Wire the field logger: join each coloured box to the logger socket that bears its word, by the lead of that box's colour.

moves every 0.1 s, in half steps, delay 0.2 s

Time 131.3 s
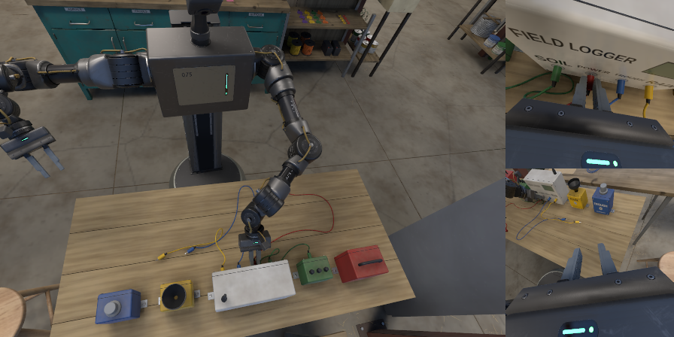C558 R372684342554564445428500430031e317670429 L533748291511577438402500482012e569681377

L507500480
hold
hold
L505500489
R502502494 L502500497
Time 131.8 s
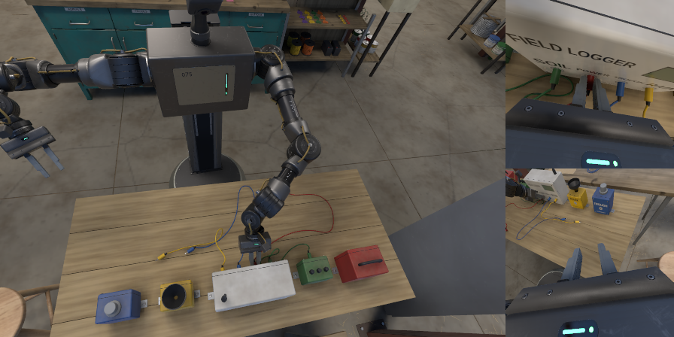C558 R372684342554564445428500430031e317670429 L533748290511578438402500482012e569681377

L502500501
L501500506
hold
hold
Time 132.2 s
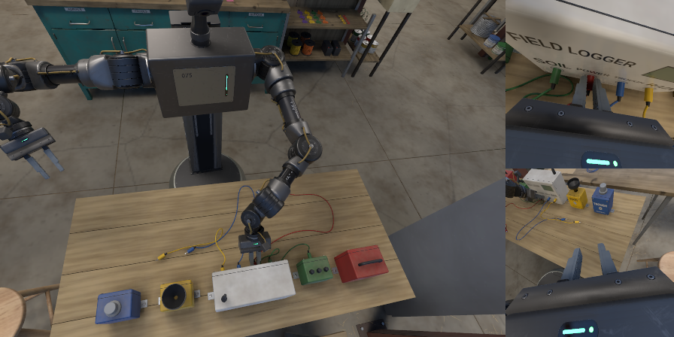C558 R372684341554564445428501430031e317670429 L533748290511577437402500482012e570681377

L499498502
hold
L500498503
hold
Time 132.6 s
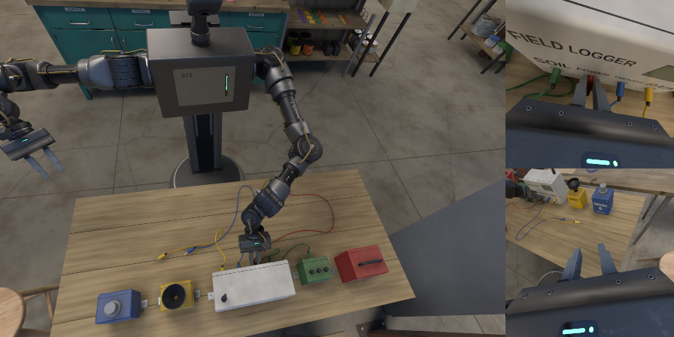C558 R372684341554564445428501430031e317670429 L533748290511576436402500482012e570681377

L500498503500500500518
hold
hold
hold
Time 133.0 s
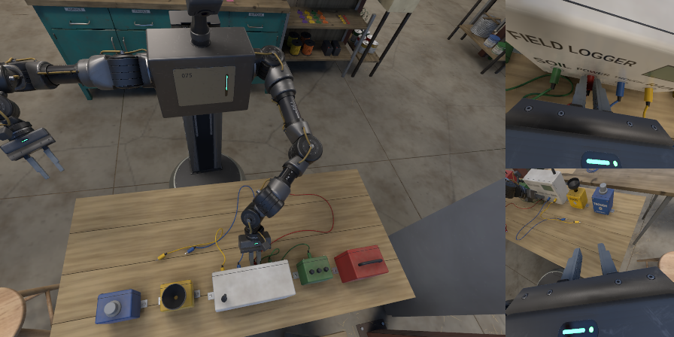C558 R372684341554564445428501430031e317670429 L533748290511576436402500482012e570681377

hold
hold
hold
L502492511
L504482528500502500500
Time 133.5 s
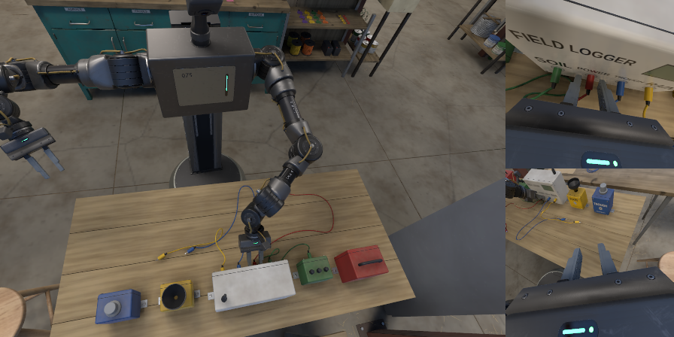C558 R372684341554564445428501430031e317670429 L533747290511576436402500482030e570681377

L511474545500514500500
L519472559500530500500
L529476573500546500500
L535480585502554501500
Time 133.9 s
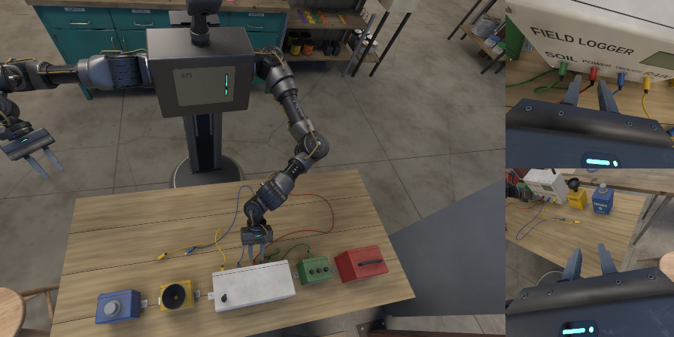C558 R372684341554564445428501430031e317670429 L535743298505576435400500492030e581679382

L540482591502558501500
L541486589500560500500
L543490591500562500500
L543494591500560500500
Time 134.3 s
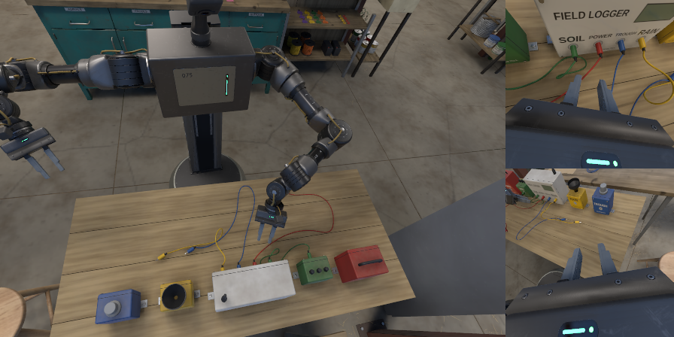C558 R372684341554564445428501430031e317670429 L543739316480576439405500532030e604675399

L546496590502560501500
L547498591502560501500
L547498591502560501500
L546502590500560500500
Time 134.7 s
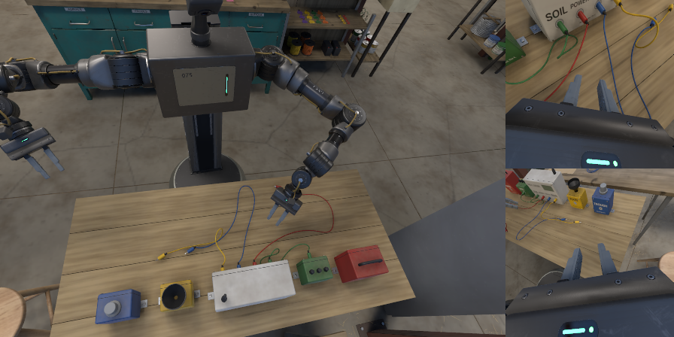C558 R372684341554564445428501430031e317670429 L552738335456577453427500568030e618672417

L546504590500560500500
L546506590502560501500
L547510591502560501500
L544512589500560500500
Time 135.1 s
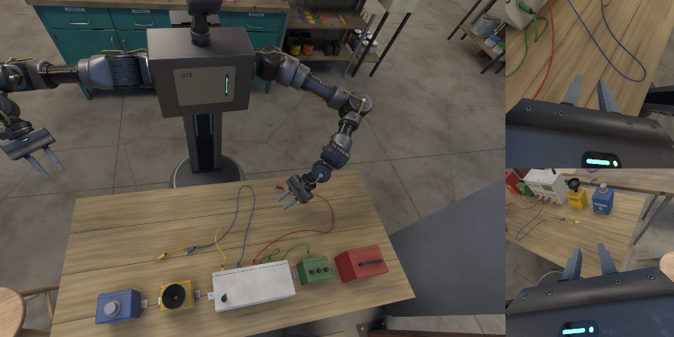C558 R372684341554564445428501430031e317670429 L561738354441577475461500592030e624668428

L540516581500556500500
L534518572502550501500
L524522559502540501500
L514522545500532500500
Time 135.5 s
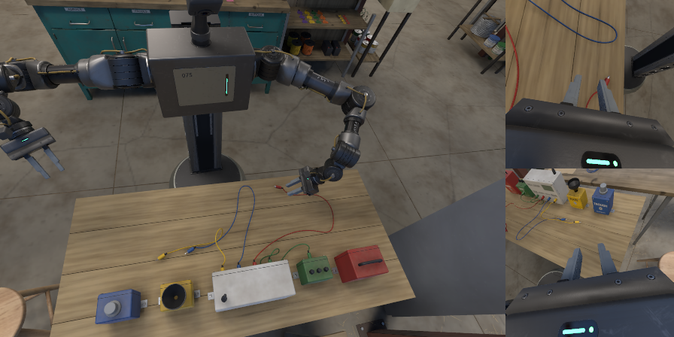C558 R372684341554564445428501430031e317670429 L570741371436577499499501600030e625665430

L506522529501522498500e494494481
L499518514501516498500
L498512503
L499506502
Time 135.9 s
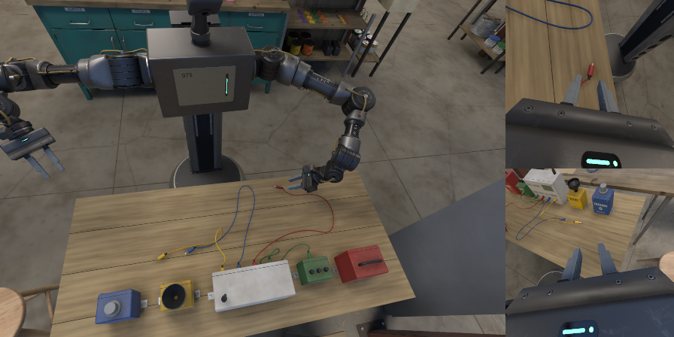C558 R372684341554564445428501430031e317670429 L571746378437577511517500599030e624664427

hold
hold
L492508501
L479518502
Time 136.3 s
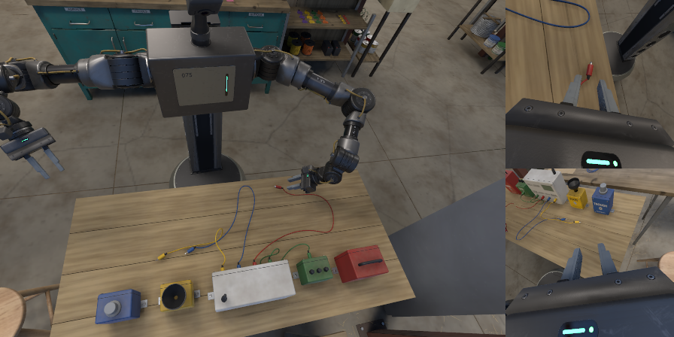C558 R372684341554564445428501430031e317670429 L571746378437577511518500598030e624664426

L469528505
L466534505500502500500
L471534506
L475532504
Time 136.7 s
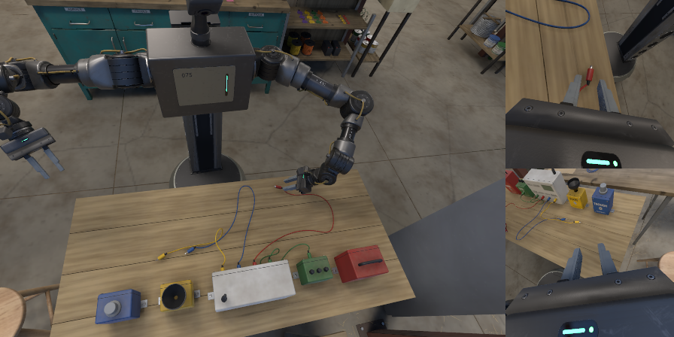C558 R372684341554564445428501430031e317670429 L566752379437577512518500598030e623668425

L483524503
L492516501
L497508500
hold
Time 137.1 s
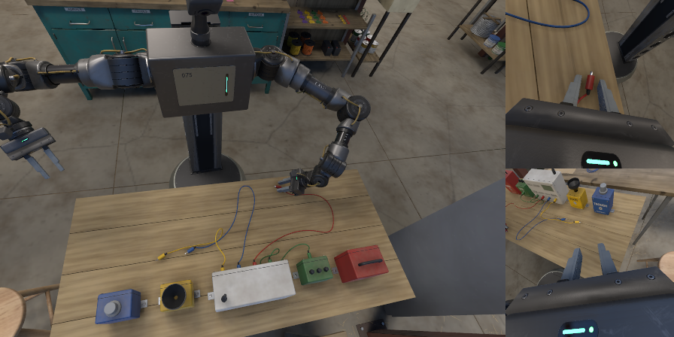C558 R372684341554564445428501430031e317670429 L562757379437577512519500598030e621671423

hold
L500500500500500500469
hold
hold
hold
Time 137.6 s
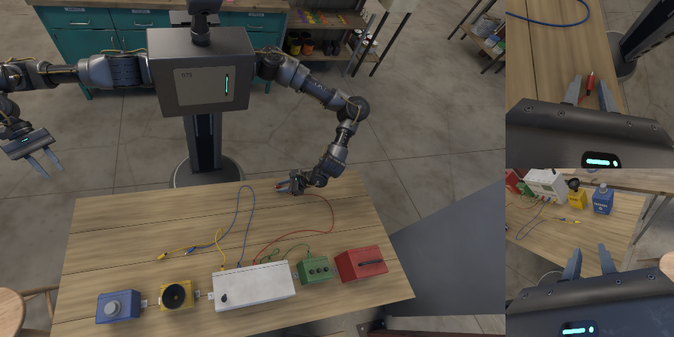C558 R372684341554564445428501430031e317670429 L562757379437577512519500598017e621671423

hold
hold
L508486496500496500500
L518472489500490500500
L533462479500478500500
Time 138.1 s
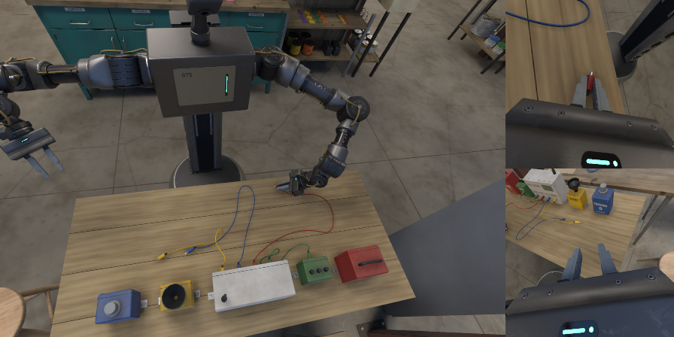C558 R372684341554564445428501430031e317670429 L562757379437577511518500598012e622671424

L546458471499464502500
L561458460499452502500
L570462455500444500500
L576470447500442500500
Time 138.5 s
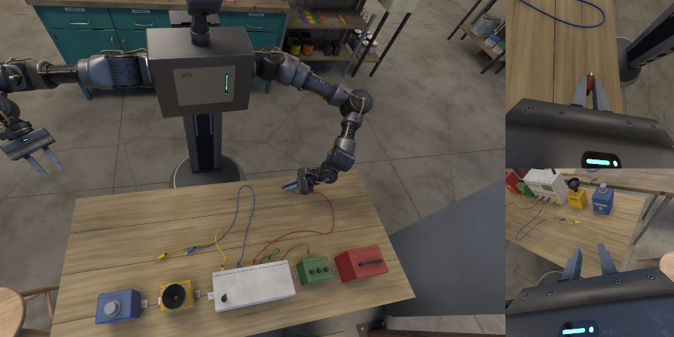C558 R372684341554564445428501430031e317670429 L571748373436577496494500600012e626667433

L578476443500442500500
L577482445500442500500
L577486445500442500500
L577492442498442499500
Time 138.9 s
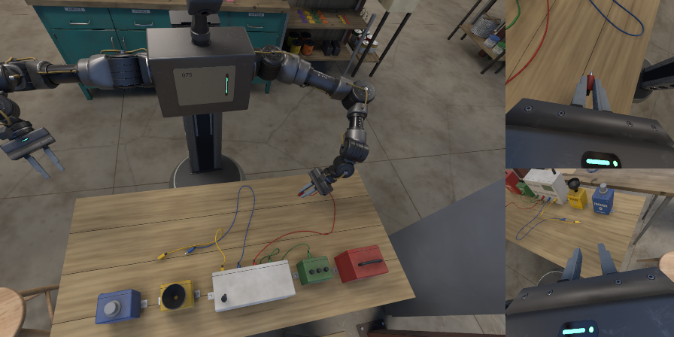C558 R372684341554564445428501430031e317670429 L587743362443577471454500589012e628666442

L579494439498442499500
L576498439500442500500
L576502437500440500500
L571506433498442499500
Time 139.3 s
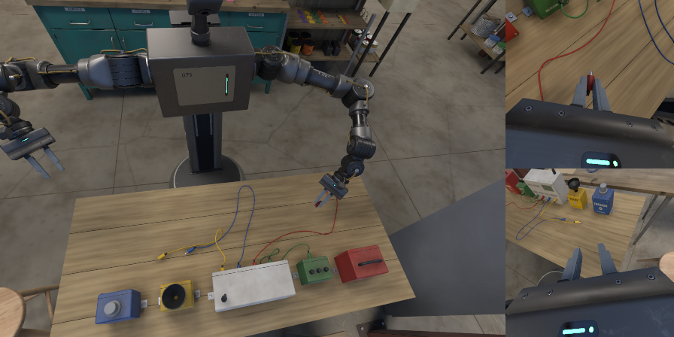C558 R372684341554564445428501430031e317670429 L604741350460577450421499562012e629667444

L569508432498442499500
L569510429501442498500e487510456
L565514428501442498500e483512448
L552516432500448497500e480516443
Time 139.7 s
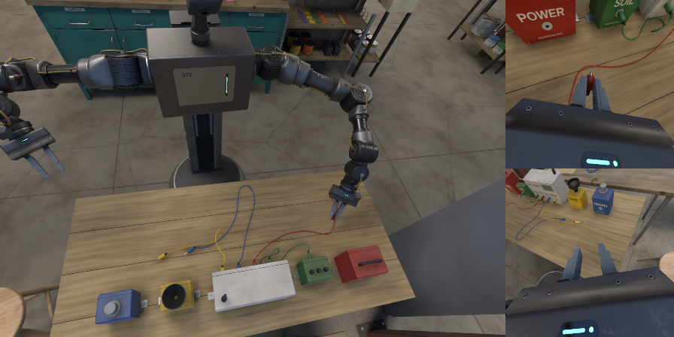C558 R372684341554564445428501430031e317670429 L619743336484577438403499524012e627670438

L540516438500454497500
L529516447501462498500
L518514459500470500500
L510512470500482500500
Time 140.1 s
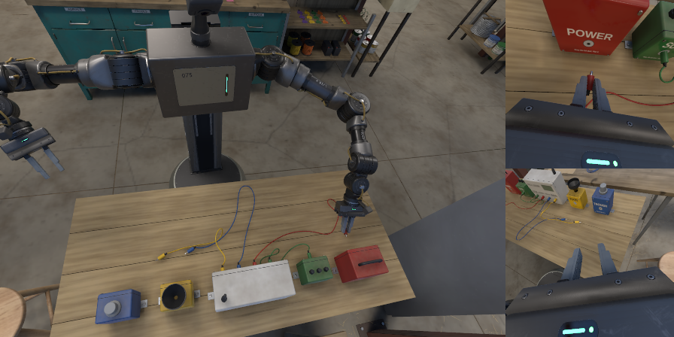C558 R372684341554564445428501430031e317670429 L629746323506577436400499490012e622673426

L504508478
L501504488501498498500
hold
L500500500
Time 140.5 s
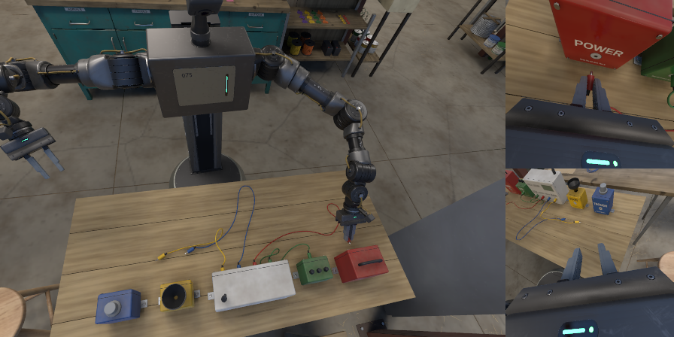C558 R372684341554564445428501430031e317670429 L630748318511577437402500482012e619675421

hold
hold
hold
L498500499
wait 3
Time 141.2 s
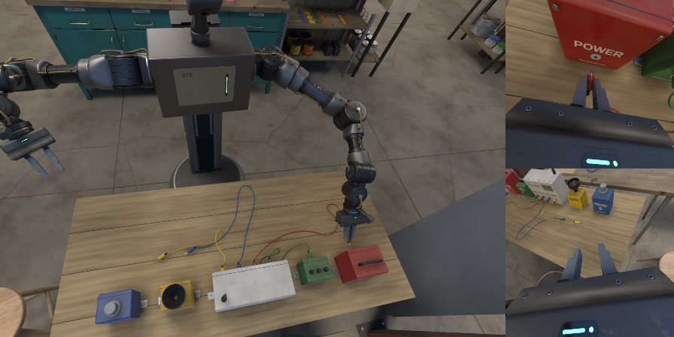C558 R372684341554564445428501430031e317670429 L630748317512577437402500482012e619675421

L502500484
L502500470
L500500466
L503500472
L504498481
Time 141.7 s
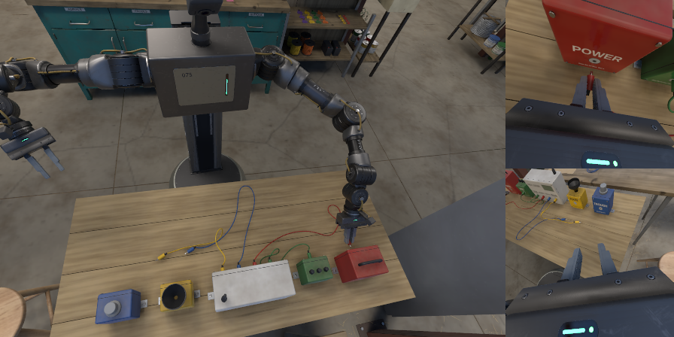C558 R372684341554564445428501430031e317670429 L630748314511577437402500482012e616675416

L505498486
L503500490
L502500487
L503500485
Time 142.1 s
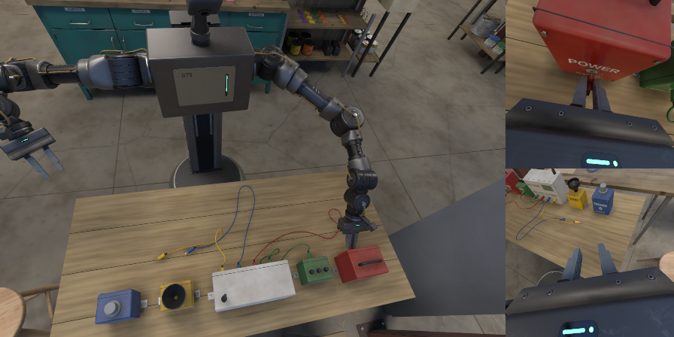C558 R372684341554564445428501430031e317670429 L631748310511577437402500482012e614676412

L505500484
L503500480
L504500478
L503500475
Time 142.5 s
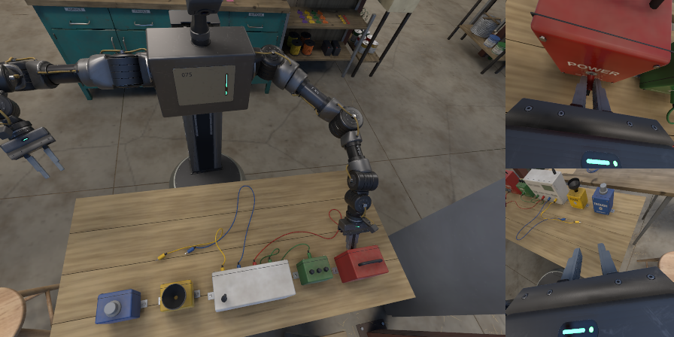C558 R372684342554564445428500430031e317670429 L631748309511578438402500482012e613675410

R500500497 L504500478
L504500478
hold
hold
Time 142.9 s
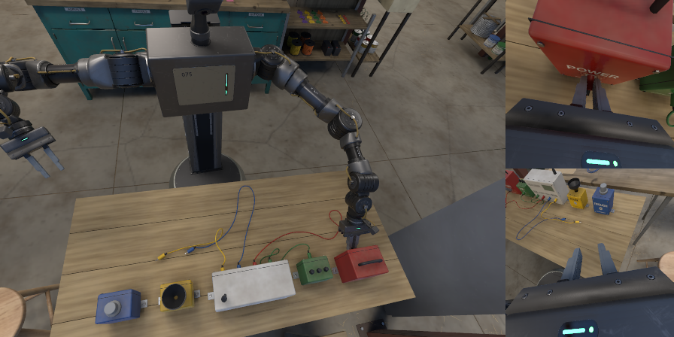C558 R372684342554564445428500430031e317670429 L631748308511578439402500482012e611675408

L502500487
L499500494
L498500499
L499500502
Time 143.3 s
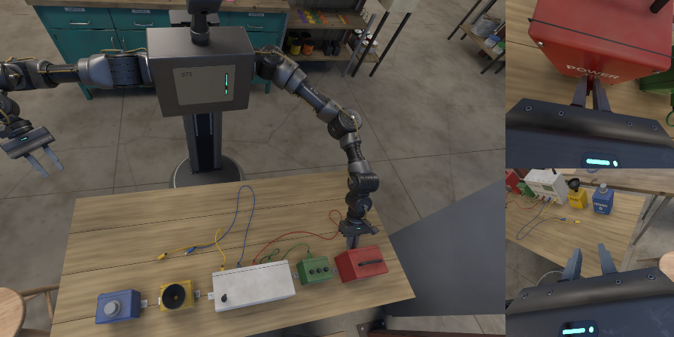C558 R372684342554564445428501430031e317670429 L631748308512578438402500482012e612675409

R501502498 L498500503
L499500502
hold
hold
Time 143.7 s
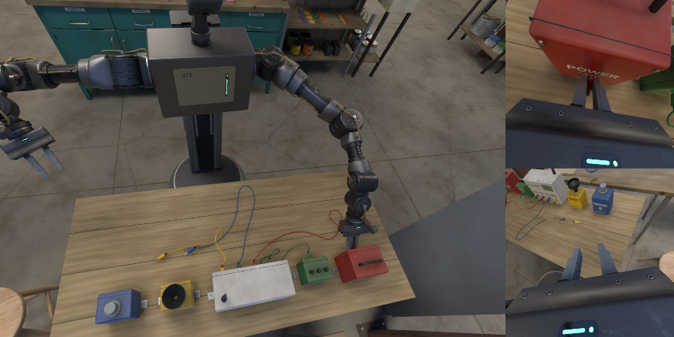C558 R372684341554564445428501430031e317670429 L631748308512577437402500482012e613676410

hold
L498500503500500500519
hold
hold
